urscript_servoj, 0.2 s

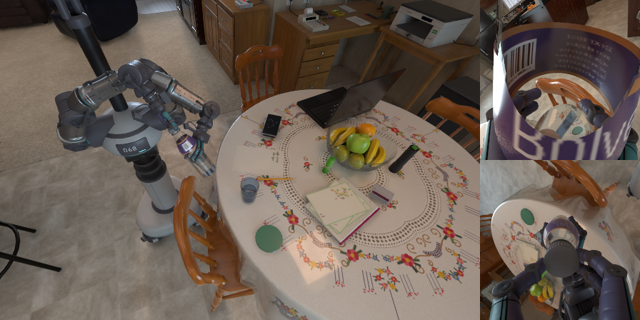R joints 148 -18 91 46 -54 -87 -125, 265 158 304, 40 33 -86, -84 -24 -49, 23, tips 0 -16 95, 8 19 96, -8 17 96. L joints 166 -18 -45 130 -90 88 108, 316 181 207, 65 -64 -41, -74 -42 -52, 38, tips 0 25 94, 8 -23 96, -8 -26 97. Torso joints 145. Camera 790 138 764, -56 26 -78, 40 92 2
servoj([2.5825, -0.3121, 1.5959, 0.8104, -0.9392, -1.5126, -2.1879]) # right
rq_move(185) # right
set_thumb([0.000, -0.016, 0.095]) # right
set_index([0.008, 0.019, 0.096]) # right
set_middle([-0.008, 0.017, 0.096]) # right
servoj([2.8933, -0.3166, -0.7860, 2.2731, -1.5682, 1.5282, 1.8867]) # left
rq_move(138) # left
set_thumb([0.000, 0.025, 0.094]) # left
set_index([0.008, -0.023, 0.096]) # left
set_middle([-0.008, -0.026, 0.097]) # left
set_torso([0.145])

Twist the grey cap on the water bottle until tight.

servoj([2.6138, -0.3128, 1.5288, 0.8015, -0.8610, -1.4927, -1.7359]) # right
rq_move(230) # right
set_thumb([0.000, 0.018, 0.067]) # right
set_index([0.008, -0.015, 0.077]) # right
set_middle([-0.008, -0.014, 0.079]) # right
servoj([2.8939, -0.3146, -0.7863, 2.2739, -1.5678, 1.5297, 1.8840]) # left
rq_move(184) # left
set_thumb([0.000, -0.010, 0.076]) # left
set_index([0.008, 0.008, 0.083]) # left
set_middle([-0.008, 0.007, 0.083]) # left
